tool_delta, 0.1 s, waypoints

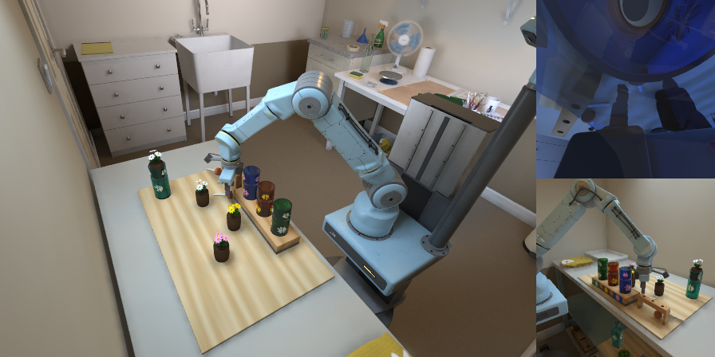R -96 695 831, 0 100 0, -16 0 -99, 46. Base. Camera 762, 4 62 78, 100 -6 0

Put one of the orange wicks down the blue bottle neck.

R499499530500499499500 B500499500
